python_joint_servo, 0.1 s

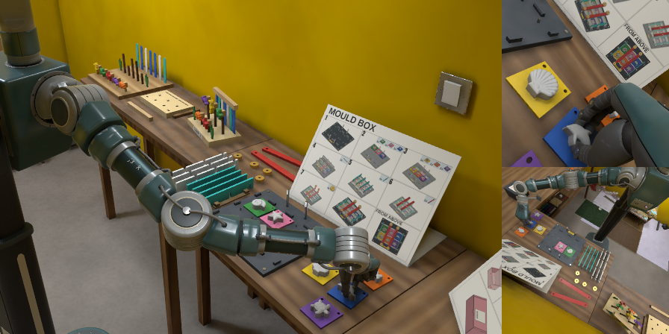R joints -12 63 34 45 92 -69 -70, 318 -717 21, 0 0 -100, 99 13 0, 15, tips 14 29 124, 24 59 126, 6 60 125, -9 40 61, -21 39 55. Torso joints 706. Base. Camera -521 -1031 833, 71 50 -50, 59 -81 2
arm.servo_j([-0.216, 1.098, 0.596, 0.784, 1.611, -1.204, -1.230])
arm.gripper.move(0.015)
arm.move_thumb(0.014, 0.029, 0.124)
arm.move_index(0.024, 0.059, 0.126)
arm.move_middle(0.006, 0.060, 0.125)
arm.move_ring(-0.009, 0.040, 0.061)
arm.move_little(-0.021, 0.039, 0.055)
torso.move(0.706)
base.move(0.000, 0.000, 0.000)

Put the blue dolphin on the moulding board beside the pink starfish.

arm.gripper.move(0.000)
arm.move_thumb(0.017, 0.048, 0.118)
arm.move_index(0.022, 0.049, 0.122)
arm.move_middle(0.006, 0.053, 0.122)
arm.move_ring(-0.010, 0.040, 0.059)
arm.move_little(-0.021, 0.039, 0.054)
